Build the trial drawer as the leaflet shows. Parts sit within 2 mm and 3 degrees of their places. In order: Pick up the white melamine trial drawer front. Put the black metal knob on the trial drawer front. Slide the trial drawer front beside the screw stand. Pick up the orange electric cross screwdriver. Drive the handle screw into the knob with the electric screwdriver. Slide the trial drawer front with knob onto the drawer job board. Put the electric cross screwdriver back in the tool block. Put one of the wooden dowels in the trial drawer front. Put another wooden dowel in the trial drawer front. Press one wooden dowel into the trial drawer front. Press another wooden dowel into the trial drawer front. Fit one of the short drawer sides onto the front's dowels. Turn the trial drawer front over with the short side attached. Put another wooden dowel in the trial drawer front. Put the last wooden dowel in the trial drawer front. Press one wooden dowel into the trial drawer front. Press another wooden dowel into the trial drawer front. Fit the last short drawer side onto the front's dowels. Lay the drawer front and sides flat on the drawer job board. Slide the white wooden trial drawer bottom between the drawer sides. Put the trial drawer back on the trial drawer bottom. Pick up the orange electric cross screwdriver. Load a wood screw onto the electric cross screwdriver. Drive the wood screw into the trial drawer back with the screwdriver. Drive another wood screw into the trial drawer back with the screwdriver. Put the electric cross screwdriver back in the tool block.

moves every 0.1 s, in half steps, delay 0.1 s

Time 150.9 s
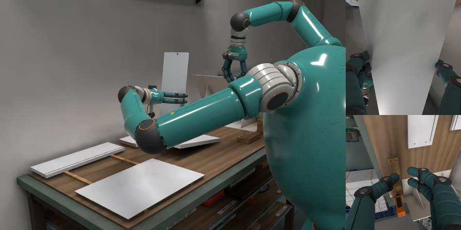C514 R562547577497596527424481562014t500484645i512515647m488515647e628480599 L497559562563516576423500564110t500564646i512437647m488437647e485566449

R544554550503440473500e529530528
R547558556497438475500
R550564555490438479500
R549570553484438480500
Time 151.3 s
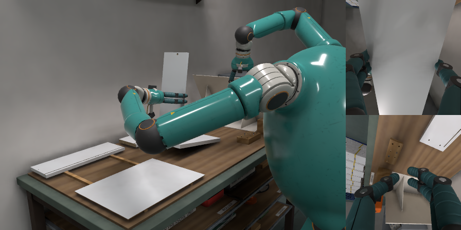C514 R572559589503596529402497519014t500484645i512515647m488515647e636488606 L497559562563516576423500564110t500564646i512437647m488437647e485566449

R545576548480438483500
R541582543477438488500
R540588542477436492500e555550518
R539590539479438496500e550542511
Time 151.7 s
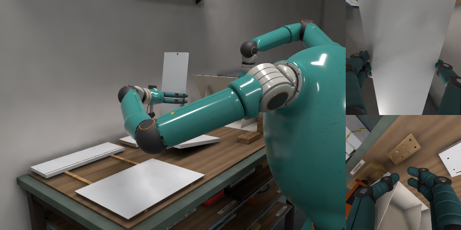C514 R582576599504599516404508472014t500484645i512515647m488515647e649500613 L497559562563516576423500564110t500564646i512437647m488437647e485566448

R526564526487456499500e532532506
R511526512
R502502501500496500500
Lt500460500i500534501
